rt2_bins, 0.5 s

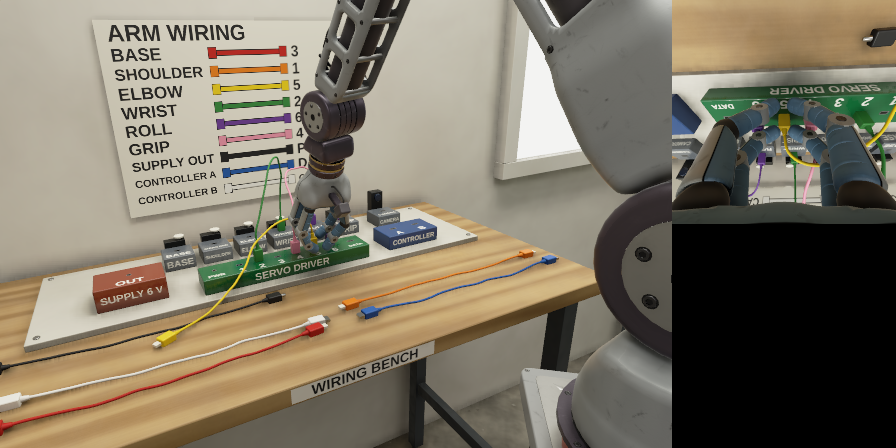R 718 -404 69, 23 -26 -94, 77 64 1, 7, tips 18 -12 147, 18 11 147, -18 13 147, -18 -12 147. Camera 481 345 376, 24 -91 -34, -97 -24 -4

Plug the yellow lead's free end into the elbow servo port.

0 102 168 145 142 132 119 224 128 124 128 128 132 128 128 133 128 128 123 127
